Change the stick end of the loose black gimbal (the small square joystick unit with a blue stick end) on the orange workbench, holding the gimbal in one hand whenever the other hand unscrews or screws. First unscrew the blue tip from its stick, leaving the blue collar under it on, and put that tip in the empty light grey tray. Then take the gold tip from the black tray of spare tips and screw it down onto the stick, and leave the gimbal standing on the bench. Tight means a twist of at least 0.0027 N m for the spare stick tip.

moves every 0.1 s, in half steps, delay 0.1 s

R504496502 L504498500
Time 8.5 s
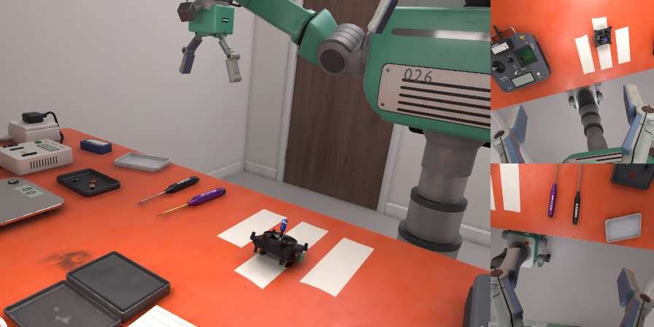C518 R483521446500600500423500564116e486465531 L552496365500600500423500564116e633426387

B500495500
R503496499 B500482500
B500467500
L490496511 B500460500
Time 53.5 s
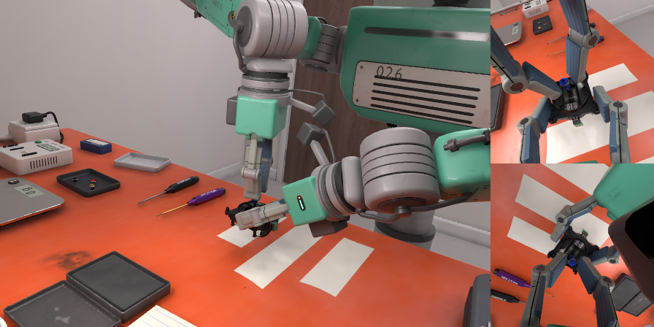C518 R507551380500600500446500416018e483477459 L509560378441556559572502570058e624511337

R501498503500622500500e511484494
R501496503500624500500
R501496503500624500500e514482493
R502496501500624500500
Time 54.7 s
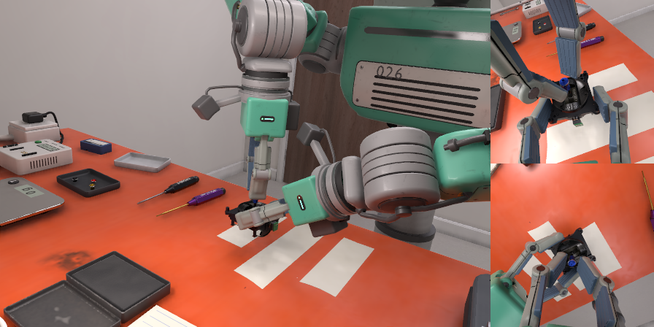C518 R507551380500600500510500599018e495460456 L509560378441556559572502570058e624511337

R501496503
R503498503500504500500
hold
R501498503500500500490
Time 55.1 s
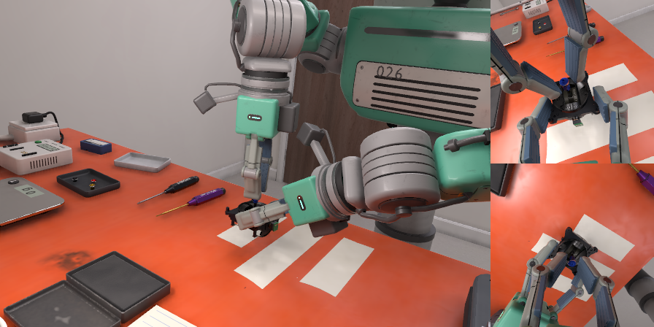C518 R507551380500600500533500595018e496459456 L509560378441556559572502570058e624511337

hold
hold
R502496501
hold
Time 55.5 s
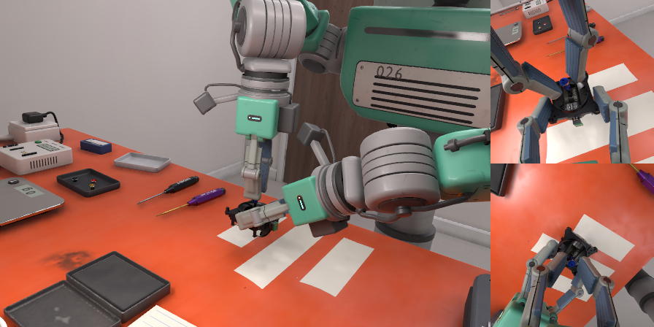C518 R507551380500600500533500595011e496459456 L509560378441556559572502570058e624511337

hold
hold
R501496503499500502496
hold
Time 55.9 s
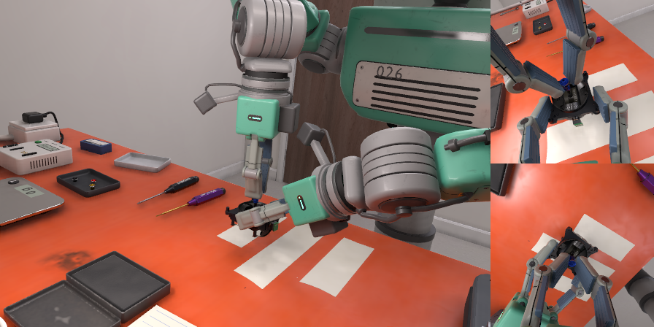C518 R507551380500600500533500595011e496459456 L509560378441556559572502570058e624511337

hold
R501496503500450500500
R501496503500400500500e470534504
R501498503500378500500
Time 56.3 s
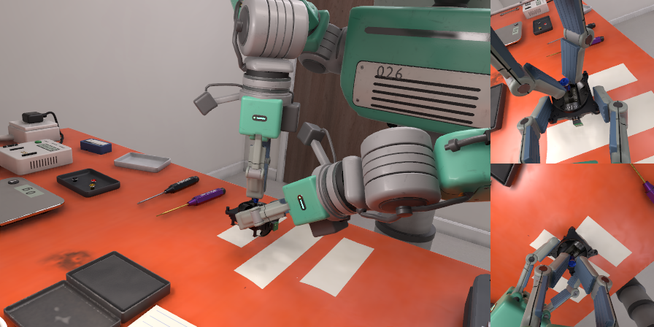C518 R507551380499600500498500600011e494461457 L510560378441555559572502570058e624511337

R499498502500378500500
R501496503500378500500e475538502
R501496503500378500500
R501496503500378500500e478538501
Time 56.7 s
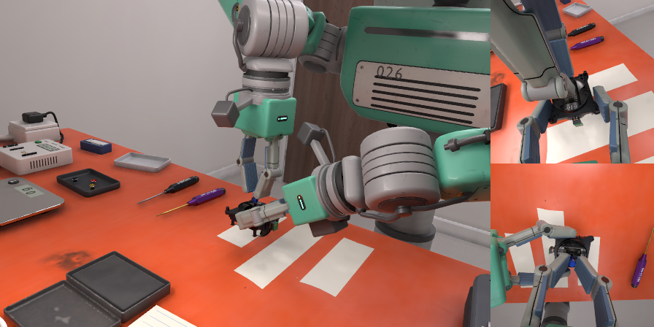C518 R507551380500600500421500562011e488468458 L509560378441556559572502570058e624511337

R501496503500376500500
R501496503502376501500e486532498
R501496503502376501500
R502496501500376500500e487532499
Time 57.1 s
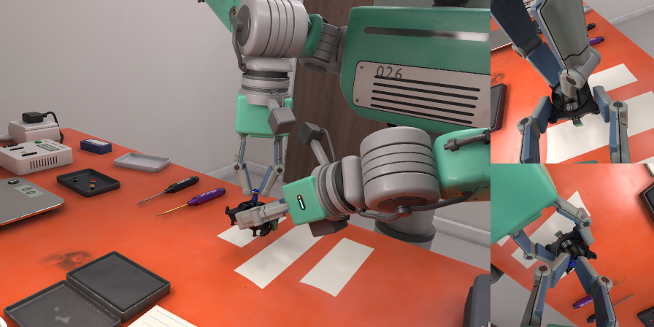C518 R507551380500600500403500477011e485473459 L509560378441556559572502570058e624511337

R502496501499376502500
R501496503499376502500e489528499
R501496503500378500500
R501496503500378500500e490528498
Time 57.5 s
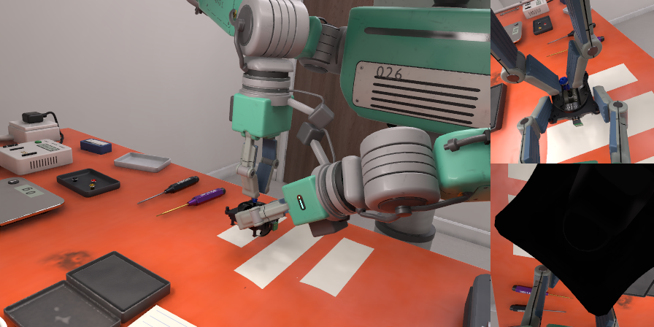C518 R507551380500600500457500410011e482478459 L509560378441556559572502570058e624511337

R502496501500378500500
R504496502500376500500e495524497
R503496503500376500500
R501498503500376500500e495524497
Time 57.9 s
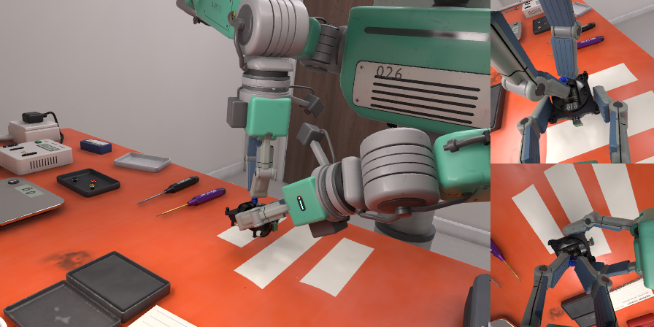C518 R507551380500600500543500410011e481482460 L509561378441556559572502570058e624512337

R501498503500376500500
R502498501499378502500e495526496
R502496501499386502500
R501494503500426500500
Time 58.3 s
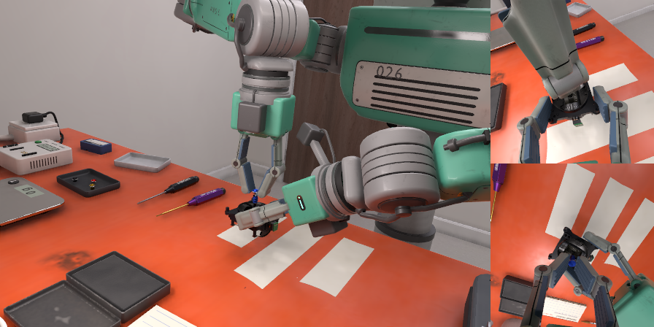C518 R507551380500600500597500475011e479486460 L509560378441556559572502570058e624511337

R501490503500470500500
R502490501
hold
hold
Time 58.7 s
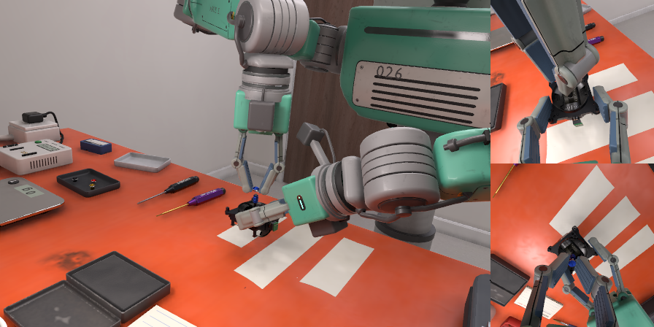C518 R507550380500600500599500488011e479485460 L509560378441556559572502570058e624511337

hold
R495486511500508500500
R487478523500516500500
R473482543500530500500
R461496559500542500500e467500553
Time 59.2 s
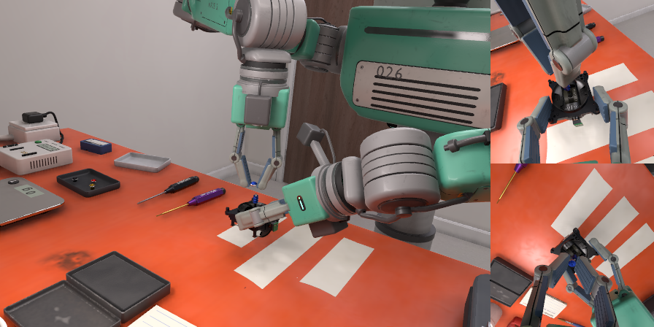C518 R505547382500600500598500480011e477483464 L509560378441556559572502570058e624511337

R453504568500550500500e462506562
R452508570501552498500e466506564
R453510568500554500500e470504565
R455512569500554500500e473506563
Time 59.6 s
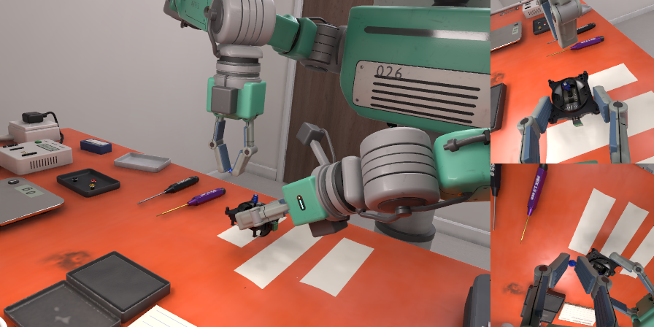C518 R495549396500600499585500447011e469483479 L509560378441556559572502570058e624511337

R455510569502552501500e476504566
R453510568503552499500e479508563
R454510567500552500500
R453512568500554500500
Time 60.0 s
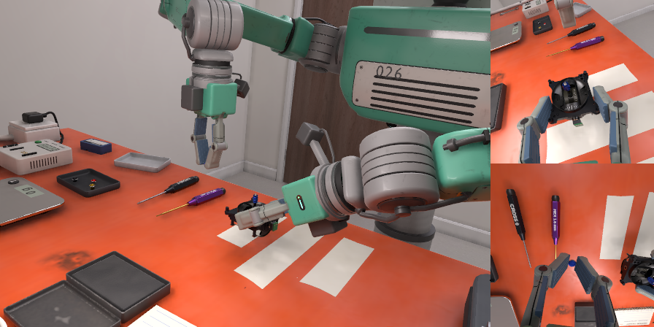C518 R485552411500600500558500418011e464484495 L509560378441556559572502570058e624511337

R455510569500554500500
R455510567502552501500e489514566
R455510567502552501500
R454512567502552501500
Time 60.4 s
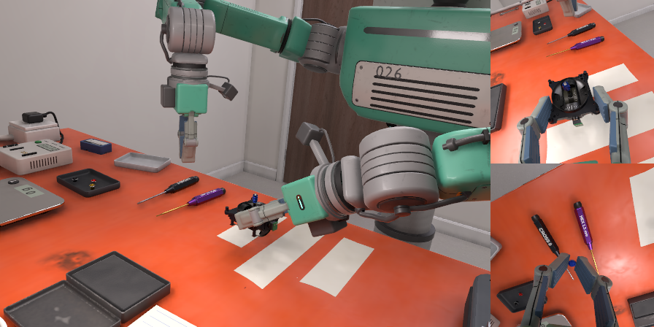C518 R474555425500600499522500403011e462486510 L509560378441556559572502570058e624511337

R454510567500552500500
R455510567500552500500
R455510567500552500500e503522561
R455510567502552501500e504526562
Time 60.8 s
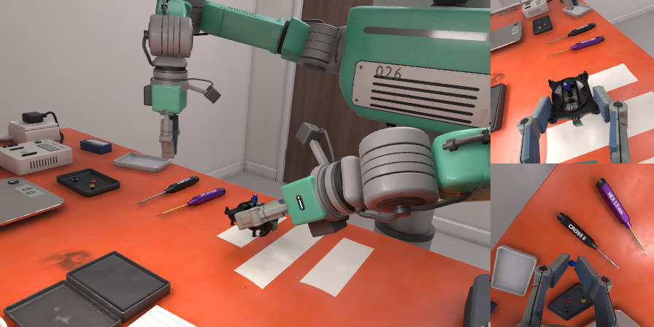C518 R464558439500600499484499401011e462489525 L509560378441556559572502570058e624511337

R454510567502554501500
R454510567502552501500
R458512562500546500500
R465516556500536500500
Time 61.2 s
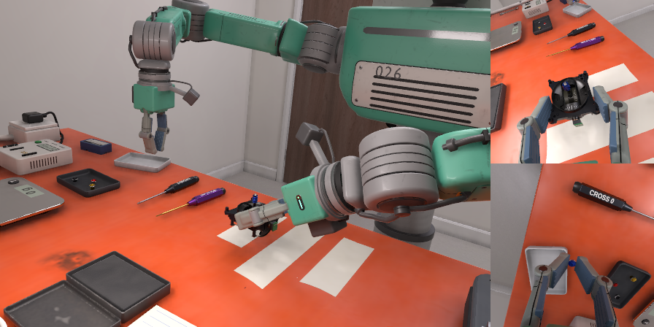C518 R453561453500600500448500414011e464493538 L509560378441556559572502570058e624512337

R469518547501524503500
R475518539501512503500
R482518529500504500500
R485514522
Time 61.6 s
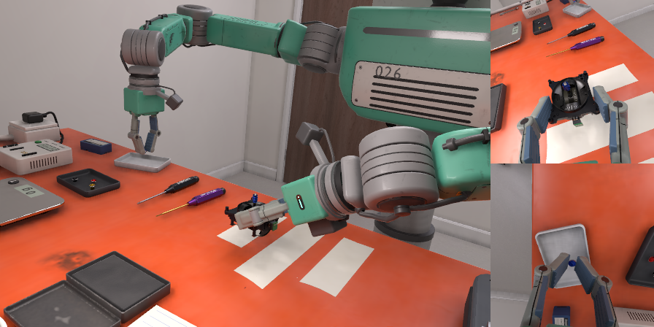C518 R447565463500600500436500423011e466496545 L509560378441556559572502570058e624512337

R492508512
hold
hold
hold
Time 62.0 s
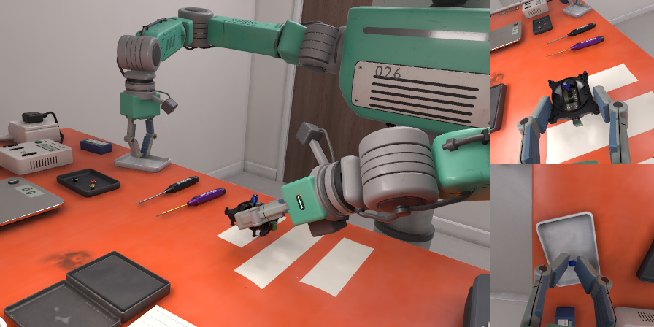C518 R445567465500600500436500423011e467497546 L509560378441556559572502570058e624512337

hold
hold
R505494498
hold
hold
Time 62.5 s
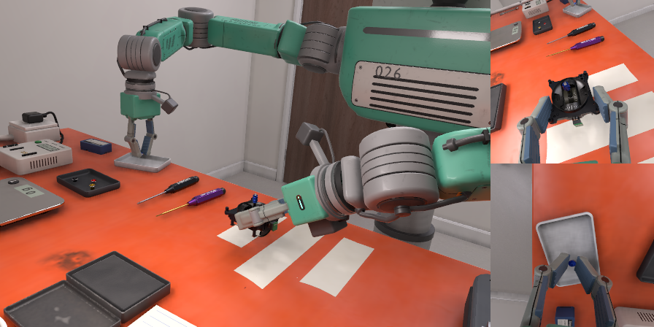C518 R445567465500600500436500423011e467497546 L509560378441556559572502570058e624512337

hold
R504508502
R505518504
R505520504
